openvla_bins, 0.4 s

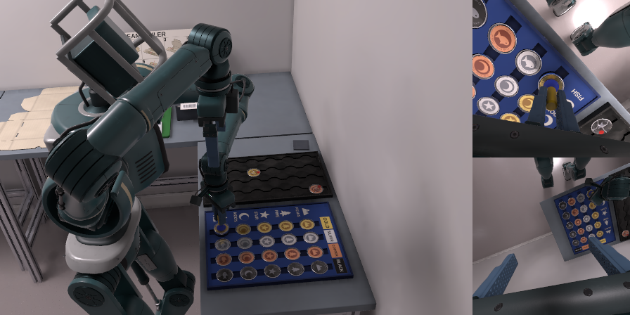R -38 -30 933, 4 79 61, 8 -61 79, 110. L -49 182 1402, 5 79 61, -59 -47 66, 15. Base. Camera 1059, -4 -79 -61

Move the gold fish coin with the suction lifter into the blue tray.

128 128 128 128 128 128 255 129 136 134 127 128 128 0 128 128 128
